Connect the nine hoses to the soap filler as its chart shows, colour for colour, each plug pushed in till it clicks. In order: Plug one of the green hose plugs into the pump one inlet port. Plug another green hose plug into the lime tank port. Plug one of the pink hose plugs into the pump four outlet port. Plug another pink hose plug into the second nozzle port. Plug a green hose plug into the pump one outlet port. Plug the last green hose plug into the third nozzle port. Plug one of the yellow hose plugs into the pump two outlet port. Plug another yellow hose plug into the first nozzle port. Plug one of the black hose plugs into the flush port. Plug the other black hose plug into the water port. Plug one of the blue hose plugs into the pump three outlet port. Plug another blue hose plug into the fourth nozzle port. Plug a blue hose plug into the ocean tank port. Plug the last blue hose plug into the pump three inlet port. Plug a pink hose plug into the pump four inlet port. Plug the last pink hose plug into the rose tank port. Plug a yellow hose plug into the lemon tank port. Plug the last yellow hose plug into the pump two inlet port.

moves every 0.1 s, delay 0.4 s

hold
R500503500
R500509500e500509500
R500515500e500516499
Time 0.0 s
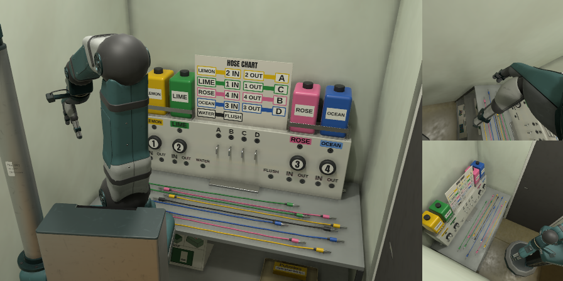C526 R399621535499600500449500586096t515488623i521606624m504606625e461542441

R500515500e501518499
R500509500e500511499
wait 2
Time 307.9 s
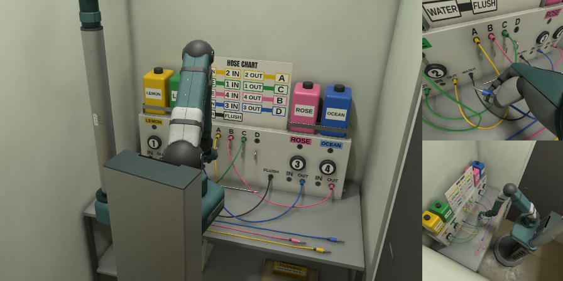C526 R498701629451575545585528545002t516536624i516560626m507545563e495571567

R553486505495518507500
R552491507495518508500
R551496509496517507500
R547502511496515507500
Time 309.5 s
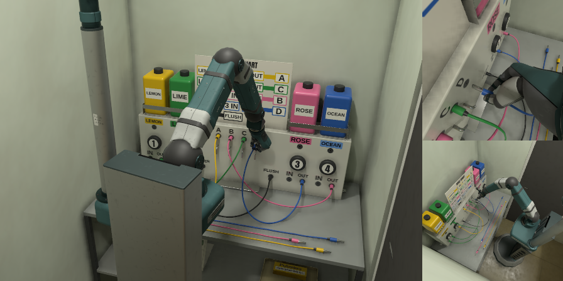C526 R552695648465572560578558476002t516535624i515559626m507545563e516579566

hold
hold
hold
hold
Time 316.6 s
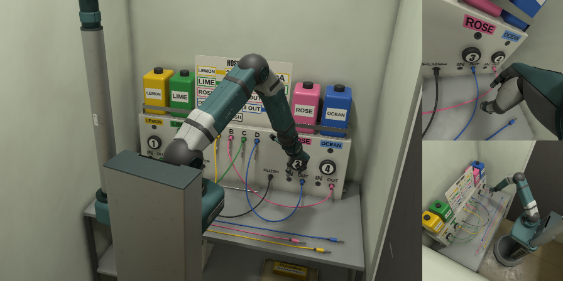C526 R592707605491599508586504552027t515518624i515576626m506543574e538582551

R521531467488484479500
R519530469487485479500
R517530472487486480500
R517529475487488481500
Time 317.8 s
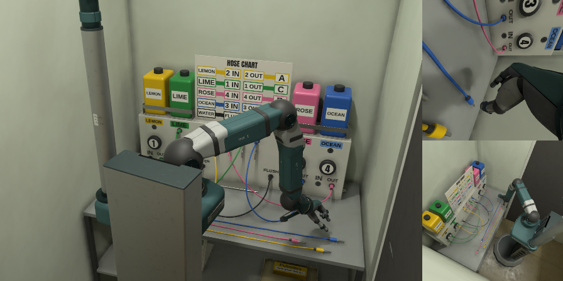C526 R618741570568570478536494593027t515518624i515576626m506543574e559618545

R501503499
hold
hold
R500507500t501505500i500495500
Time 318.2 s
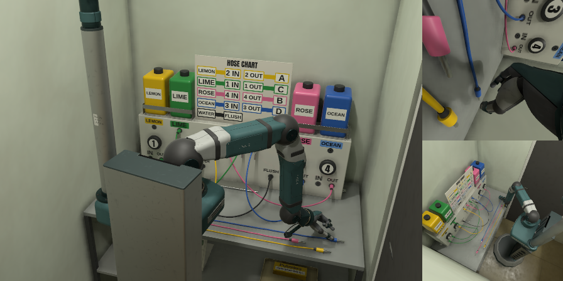C526 R622747567578558476530500596027t515518624i515576626m506543574e561627544

R500513500
R500515499t500505500i500495500
R501512500t500504500i500494500
R500509500t500504500i500494500
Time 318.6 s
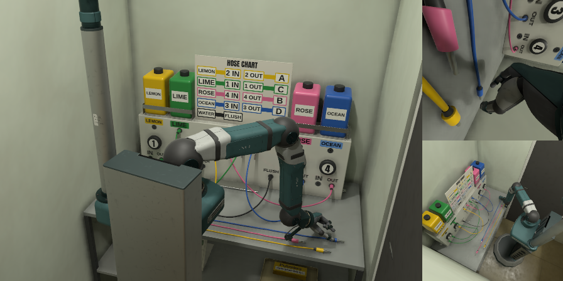C526 R622748567578557476529500596026t515519624i515575626m506543574e561628544

R500505500t500504500i500494500
R500502500500500500500t500504500i500494500
Rt500505500i500494500
Rt500505500i500493500
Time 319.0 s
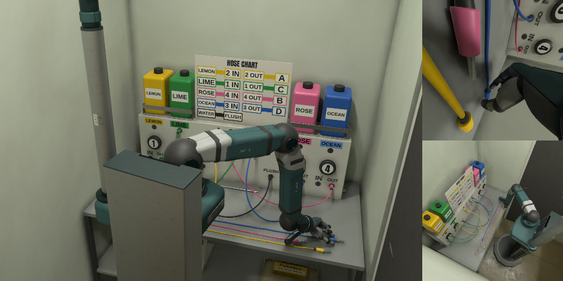C526 R623754566578557476529500596016t515524624i516568626m506543574e561634544

Rt500505500i500493500
Rt500505500i501492499
Rt500505500i501491499
Rt501504499i502492498
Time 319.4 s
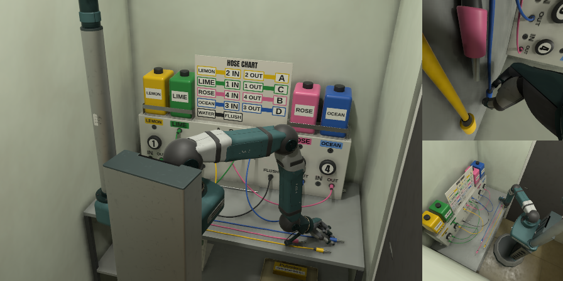C526 R623754567578557476529500596009t515529625i515563626m506543574e561634544

Rt502514495i503483494m500500498
Rt503523491i505475489m501500497
Rt503526489i505472487
Rt503527489m500500497
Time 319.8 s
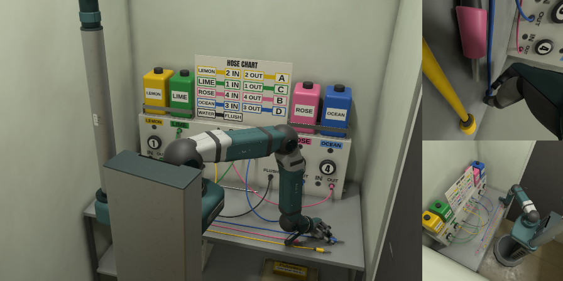C526 R623754567579557476529500596004t515532625i515559627m506543574e561634544

R499498500498499500500m500500497
R499490502494496498500t503526490m500500497
R499482505490493496500t503524491i505473488m500500497
R499476509487490495500t502517494i503481492m500500497
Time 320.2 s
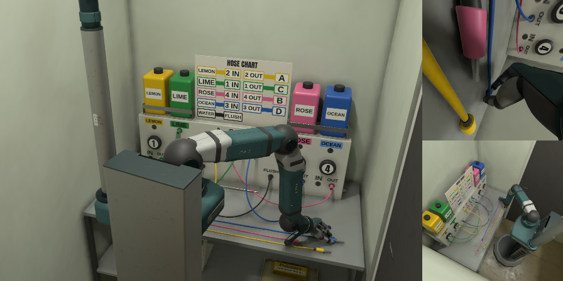C526 R623754567579557476529499596002t515533624i516558626m507543571e561634544

R499475512485489495500t501512497i502486495m500500497
R500474515485489494500t501512496m500500497
R500474516486488494500
R500474517486488495500m500501498
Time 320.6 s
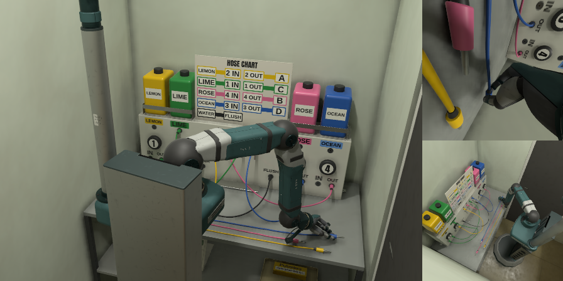C526 R622748569583550477521510597003t515533624i516557626m506544567e560628545

R500474518486488495500
R500475519486488495500
R500476519486488495500
R500477520486488495500
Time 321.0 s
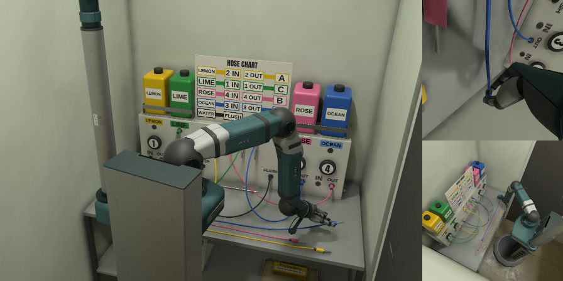C526 R622736575590539482507529595004t515532624i516557626m507544564e557618548

R500478519486488495500
R501478519487488494500
R501479519487488494500
R501480519486488495500
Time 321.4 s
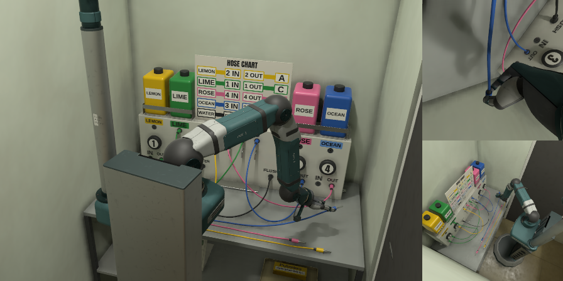C526 R622726584595529491494548588004t515532624i516557626m507545563e554610551

R500481520486488495500
R501480521487488495500
R501481520487488495500
R502480521487487494500
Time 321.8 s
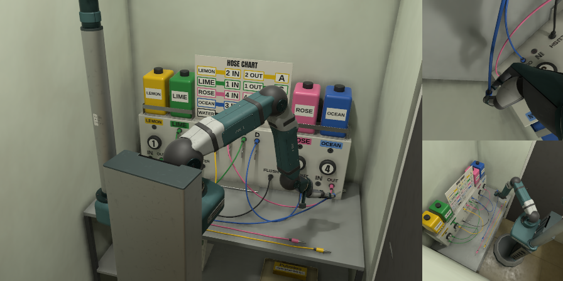C526 R622717592598520503484565575004t515532624i516557626m507545563e550603553

R502481522486487494500
R503482523487487495500
R504483524487487495500
R504483524487487495500
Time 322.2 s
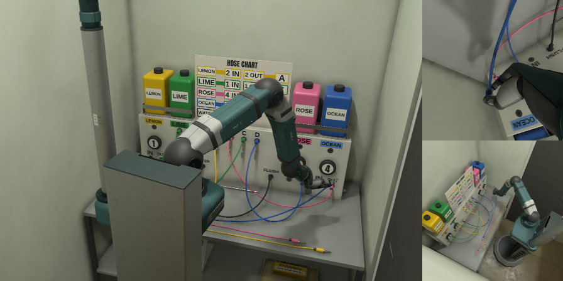C526 R623709601597514518479579558004t515532624i516557626m507545563e546598554

R505484524487487495500
R505485524487487496500
R505487523488487496500
R506489521489488496500
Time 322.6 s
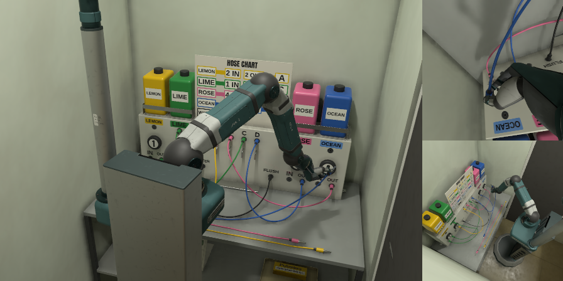C526 R624702611594511533476590538004t515532624i516558626m507545563e544594556

R506493518490489496500
R505495515492491497500
R503497512494494498500
R501499506497497499500
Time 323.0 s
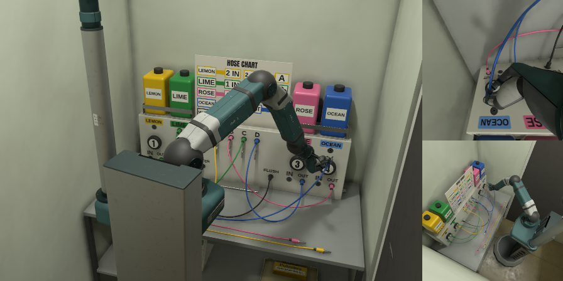C526 R626697621587512547478596517004t515532624i516558626m507545563e542594557

R500500502
R500500500
hold
hold
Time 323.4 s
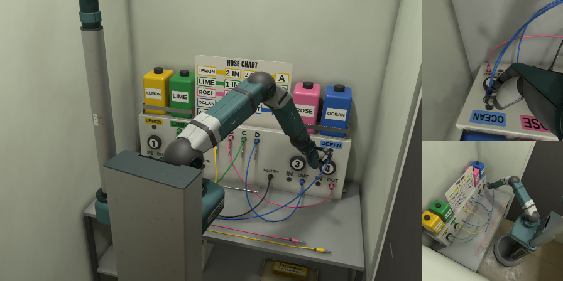C526 R627695626583514554480598507004t515532624i516558626m507545563e542595558

hold
hold
hold
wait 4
R500500499
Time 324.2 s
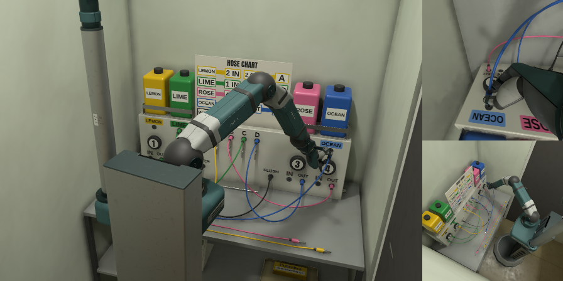C526 R627695626583513554480598507004t515532624i516558626m507545563e542595558

R499500498
R499500498500500501500
hold
hold
R500500500500500500500
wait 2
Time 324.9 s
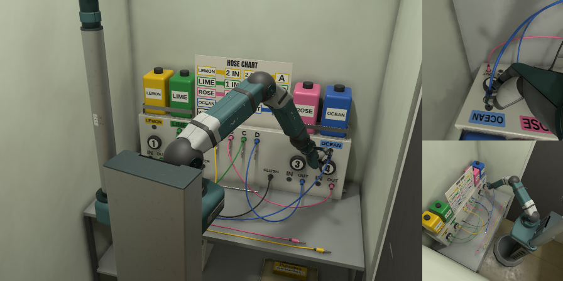C526 R627695625583514554479598507004t515532624i516558626m507545563e542595558

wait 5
R501500505499499499500t502515496i503484494
R502501510499497499500t502517495i503482493
R502501511
R502500508
R502500505
R502500504500499499500
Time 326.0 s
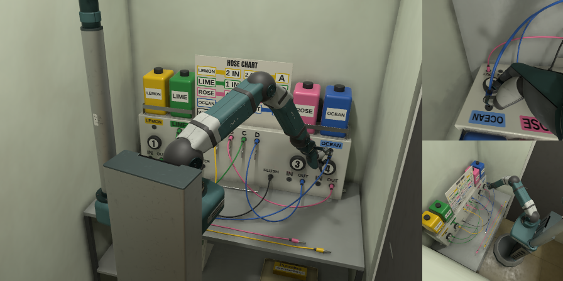C526 R627695627582514555480598506004t515532624i516557626m507545563e542596559

R503500504
R505499504500500500500
Rt501520493i504478491
Rt501524491i505475489
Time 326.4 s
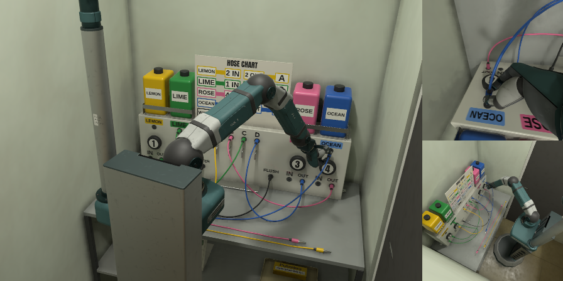C526 R628696630582514556480598505004t516533624i516557626m507545563e542598560

Rt501527489i505472487
Rt502530487i506469484
Rt502532485i507466482
Rt502533484i507464480
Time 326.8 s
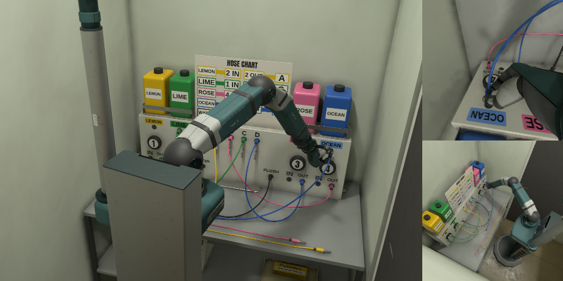C526 R629696630582514556480598505003t517533624i516557626m507545563e542599560

hold
Rt502533485
hold
hold
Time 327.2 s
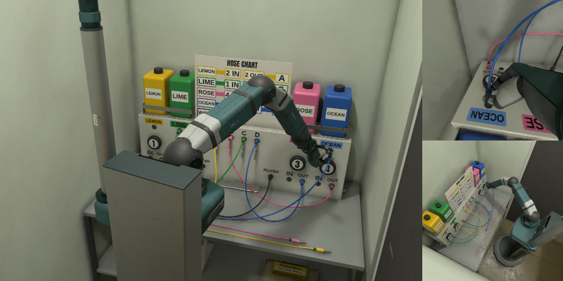C526 R629696630582514556480598505002t517534624i516558626m507545563e542599560

hold
hold
hold
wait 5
Rt503528488i506468484
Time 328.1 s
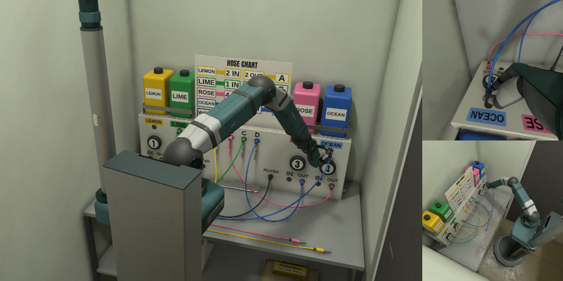C526 R629696630582514556480598505002t517534624i516557626m507545563e542599560

Rt502521492i504475489m500501499
Rt502515495i503481493
hold
hold
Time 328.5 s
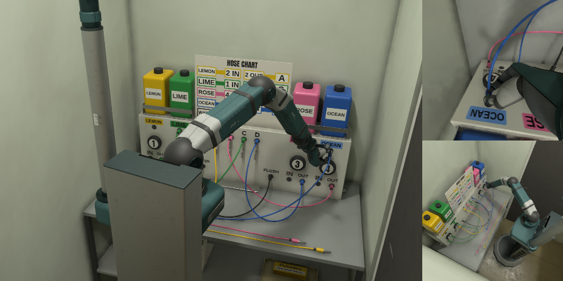C526 R629696631581514556480598505002t515534624i516557626m507545563e542599560

hold
hold
hold
hold
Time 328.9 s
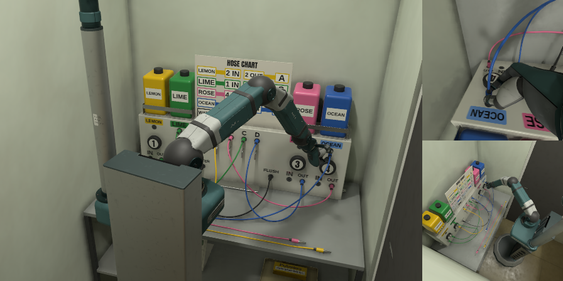C526 R629696631582513556480598505004t514533624i516558626m507546562e542599560

hold
hold
hold
hold
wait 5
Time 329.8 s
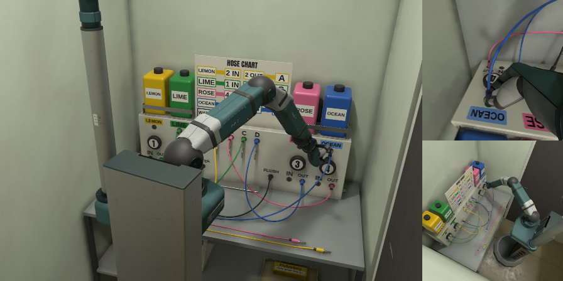C526 R629696631582514556480598505004t514533624i516558626m507546562e542599560

hold
hold
hold
Rt504516495
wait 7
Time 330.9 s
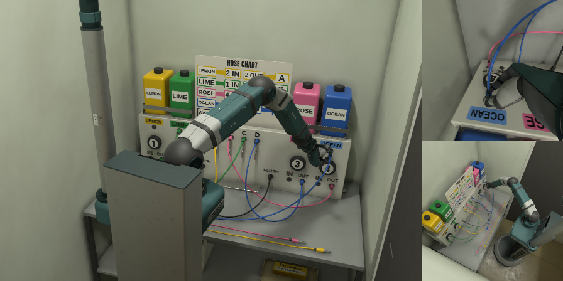C526 R629696631582514556480598505004t515533624i516558626m507546562e542599560

hold
hold
hold
hold
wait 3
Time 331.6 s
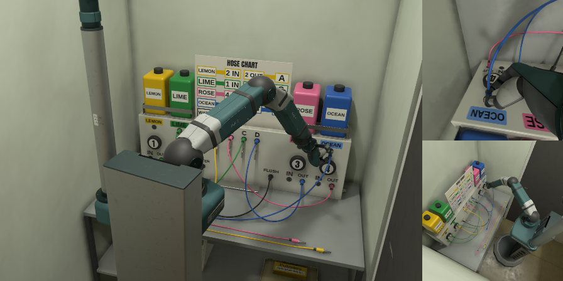C526 R629696631581514556480598505004t515533624i516558626m507546562e542599560

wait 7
Rt503518494i504479492
Rt503517495i503481493
hold
Ri500481492
R501499500
hold
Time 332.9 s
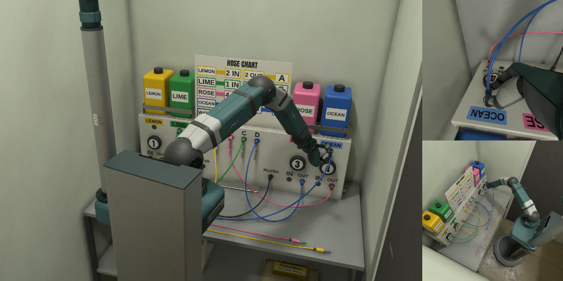C526 R629695631582513556480598505004t515533624i519557627m507546562e542599560

hold
hold
hold
R501500502t504520493i501479491
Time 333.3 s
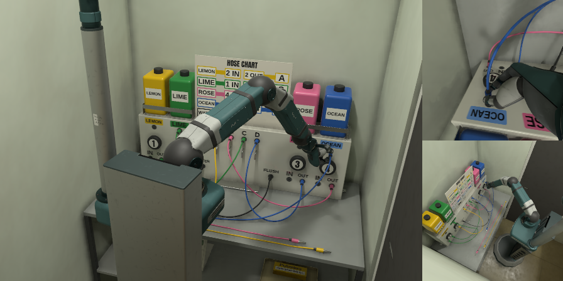C526 R629695631582513556480598505004t515532625i518557626m507546562e542599560

R502500504t504521492i501478490
R502500505t504521492
R502500505t504523491i498475488
R503499506500499500500t506527489i500471485
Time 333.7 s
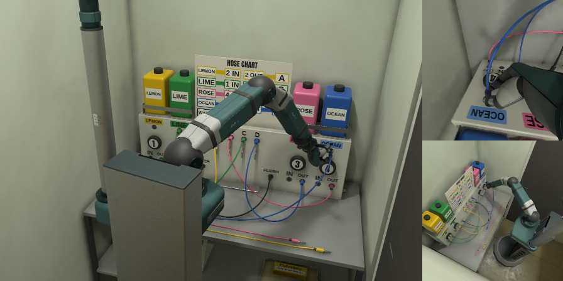C526 R629695631581513556480598505004t515532625i520557627m507546562e542599560

R503499508t506530487i502468482
R504499509t507534484i505464480
R504497510t507538480i508462477
R504496509t507542477i509460475
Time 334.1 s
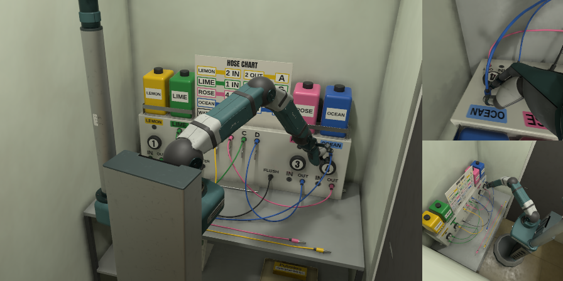C526 R629695632581514557480598505003t516533624i519557626m507546562e543600561

R504495509
R505496510i509460474
R506496512i509459474
R506496513501499498500t504540478i509458473
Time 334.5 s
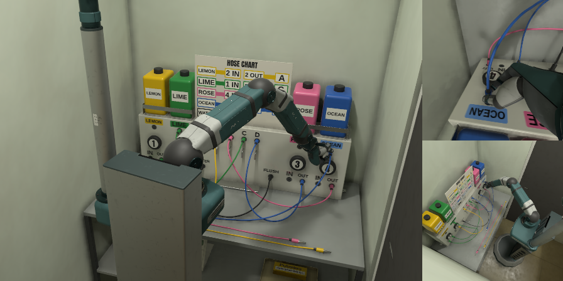C526 R630696634581514557479598505003t517533624i516557626m507546562e543602561

R506496513
R506497514
R506498514
hold
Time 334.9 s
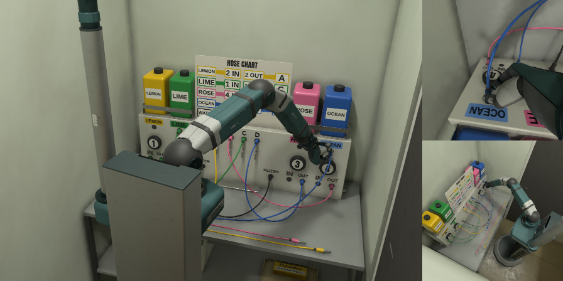C526 R630696635581515557479598504002t518535624i516558626m507546562e543603562

R506498513
hold
hold
hold
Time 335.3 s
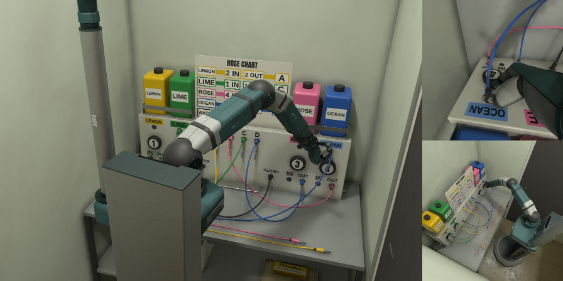C526 R630695635581514557480598505002t519535623i516558626m507546562e543603562

hold
hold
R502498502t502535483i508460477
R501498498t500517494i503480492
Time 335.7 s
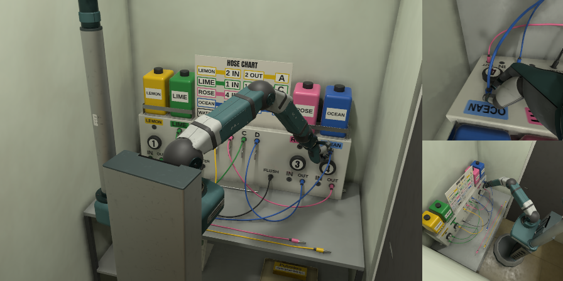C526 R631695638580514558480598505002t518535623i516558626m507546562e543604562

R500498498t500499500i500501500
R498498497501501500500t501498500i500503500
R490498495501502503500t501496500i500504500
R480498493503504505500t500487500i500511498m500500502
R468498493505507508500t498483500i500517498m500497505
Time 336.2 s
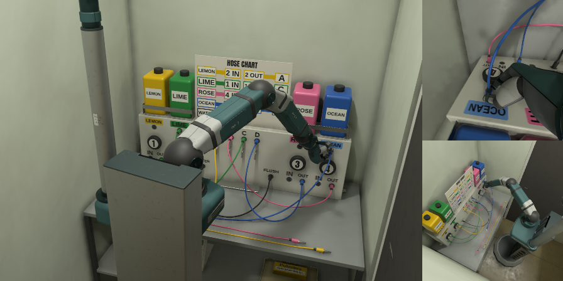C526 R631695637581513558481598505004t517534624i515560627m507546562e543603562

R460500493506509511500t498488501i500512499m500498508
R452501492508512515500m500500506
R447503492509514517500t499499500m500500506
R441506490509516519500i500499500m500500504
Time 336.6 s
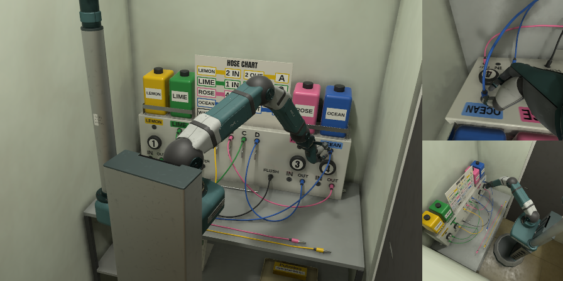C526 R624695634583516554474596510020t517523624i515571625m507545564e540597562

R438509489509518520500m500500503
R437512486509519520500
R438516484509520520500m500500501
R439519482509521520500
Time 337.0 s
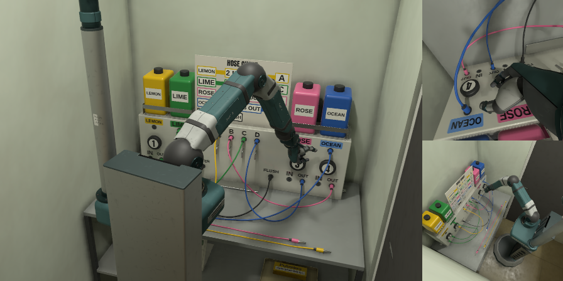C526 R603696630586530540457586528027t516518624i515576625m507543572e532586561

R440521482508522520500
R439520482508522520500
R439519483508522520500
R439518485508523519500
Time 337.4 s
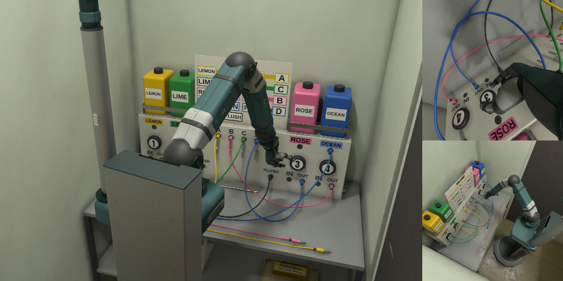C526 R578703622584550521447567551027t516518624i515576625m507544574e524580562

R439518488508523519500
R439520490509522519500
R439522491510522518500
R441524492510521518500
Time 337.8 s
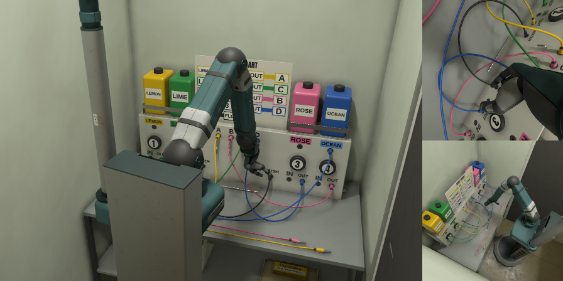C526 R554712613571570503451546574027t516518624i515576625m507544574e517577564

R443526492509521518500
R447527493508519518500
R451526494508517517500
R456525494507515515500
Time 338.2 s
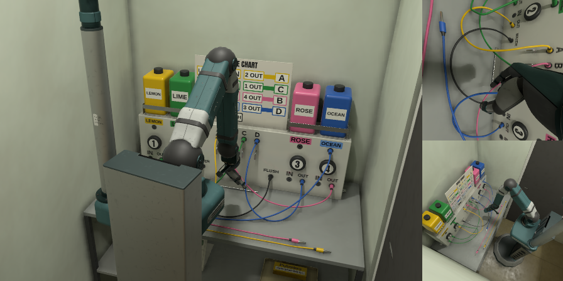C526 R529721608550587495468524592027t516518624i515576625m507544574e509580571

R460524495507514514500
R465523496506512513500
R470522496505510512500
R476520497503509510500
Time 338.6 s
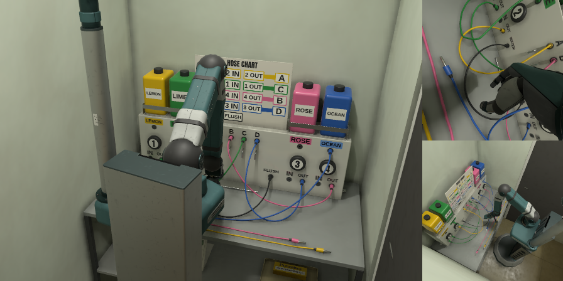C526 R509732605526596495488509599027t516518624i515576625m507544574e502590579

R480518497503508509500
R485517498502507507500
R491515498501505505500
R495509500501503503500
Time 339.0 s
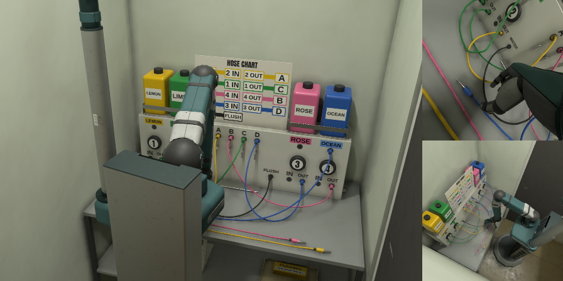C526 R496741603509600498503501600027t516518624i515576625m507544574e496600586

R498503500
hold
hold
R500501500t500504500i500496500
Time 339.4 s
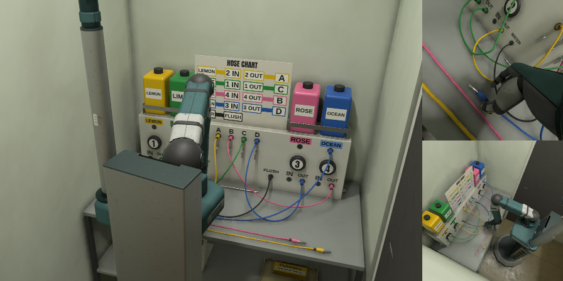C526 R492747602501600500511500599027t516518624i515576625m507544574e494607589

R500502500
R501505500i500496500
R501508500t500504500i500496500
R500509500i500496500
R500509500t500503500i500496500
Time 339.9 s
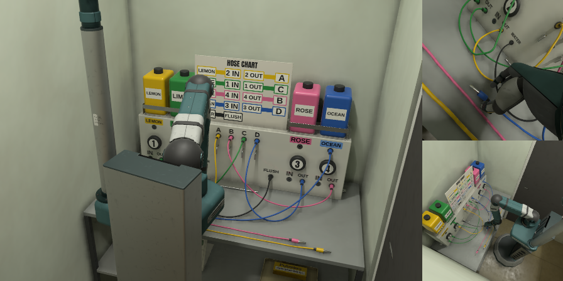C526 R491747602501600500511500599024t516519624i515574625m507544574e494608589

R500510500t499500500i499500500
R500509500t500508498i501492498m500500499
R500506500t500502500i500499500m499500500
Rt501507499i501492499m500500499
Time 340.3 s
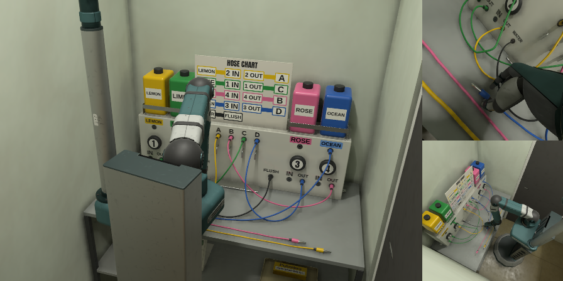C526 R491750602501600500511500599018t516523624i516569625m507544574e494612590

Rt501514497i502486496m500500497
Rt501518495i502482494
Rt500510497i501490497m500500497
Rt500504499i500496499m500500497
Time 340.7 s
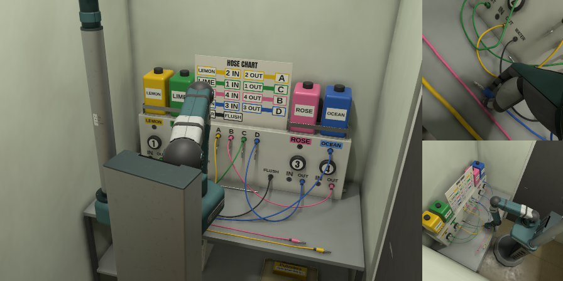C526 R491753602501600500511500599011t516528623i516565624m506543574e494614590

Rm500500497
R500501499m500500497
Rt500506499i501494499m500500497
hold
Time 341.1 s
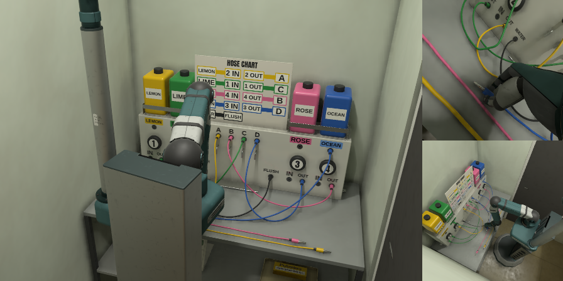C526 R491753602501600500511500599003t516533623i516559624m507544570e494614590

R501501499500501501500m500500497
R502501500501507505500
R502501502501513509500t500507498i501493498m500501498
R503501503502516511500
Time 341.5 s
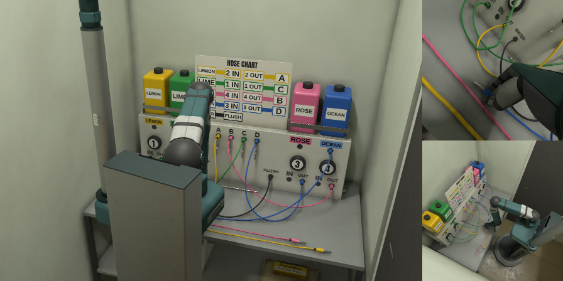C526 R491753602501600500511500599004t516533623i516559624m507544566e494614590

R504501503503517511500
R504501502504516511500
R503501502505516510500
R503502501505515510500
